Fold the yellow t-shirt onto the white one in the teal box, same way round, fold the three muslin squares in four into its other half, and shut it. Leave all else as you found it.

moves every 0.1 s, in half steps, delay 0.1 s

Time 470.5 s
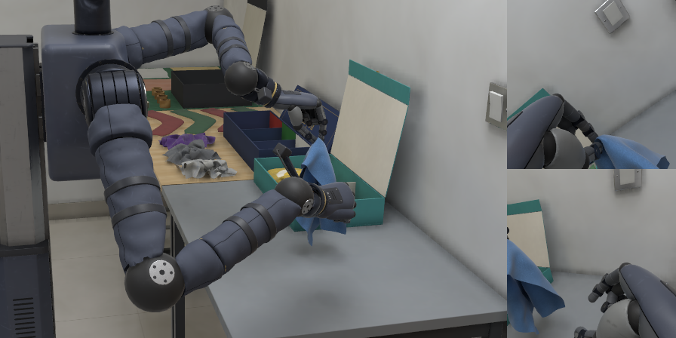C518 R542642626496564577593475526022t515521624i515573625m506543574r490540566l479539560e464639530 L537616673540591510412541478000t516459623i517444624m506455563r490457556l478458551e479564740

L484488497501496498500e502488494
R499498504502500501500 L496496499
hold
hold
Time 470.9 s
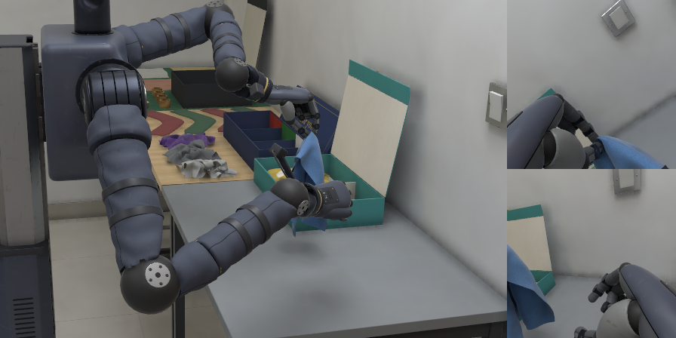C518 R541641627496562578593474525022t515521624i515573625m506543574r490540566l479539560e464640530 L535614672541591511412542476000t516459623i517444624m506455563r490457556l478458551e479562739

hold
L498500499
hold
hold
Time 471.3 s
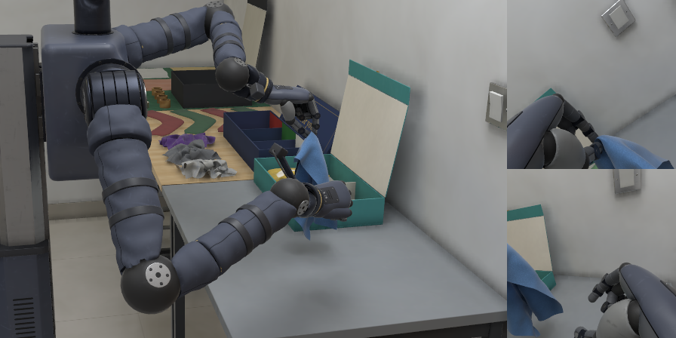C518 R541641627496562578593474525022t515521624i515573625m506543574r490540566l479539560e464640530 L535614672541591511412542476000t516459623i517444624m506455563r490457556l478458551e479562739

hold
hold
hold
hold
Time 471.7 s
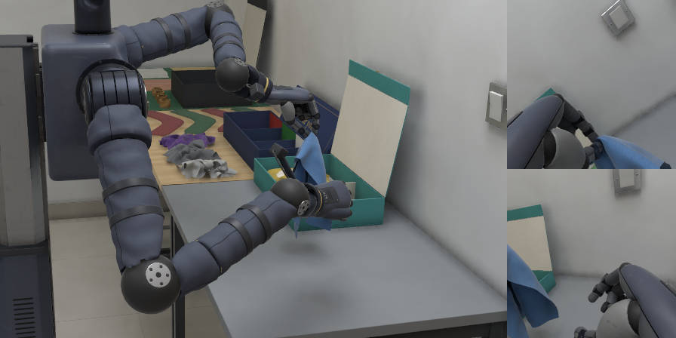C518 R541641627496562578593474525022t515521624i515573625m506543574r490540566l479539560e464640530 L535614672541591511412542476000t516459623i517444624m506455563r490457556l478458551e479562739

hold
hold
hold
hold
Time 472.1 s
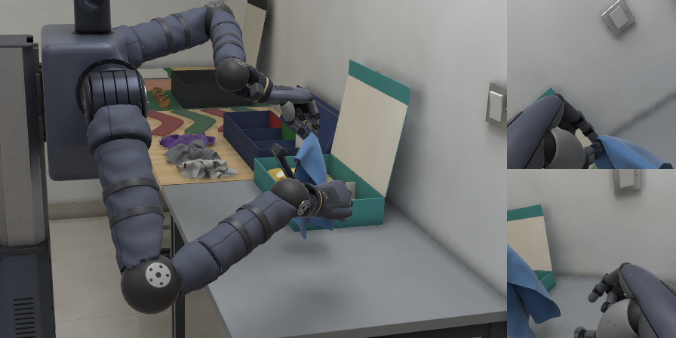C518 R541641627496562578593474525022t515521624i515573625m506543574r490540566l479539560e464640530 L535615672541591511412542476000t516459623i517444624m506455563r490457556l478458551e479562739

hold
hold
hold
hold
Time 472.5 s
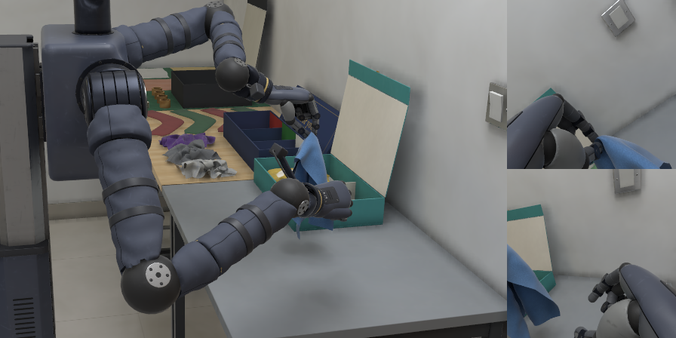C518 R541641627496562578593474525022t515521624i515573625m506543574r490540566l479539560e464640530 L535615672541591511412542476000t516459623i517444624m506455563r490457556l478458551e479562739

hold
hold
hold
hold
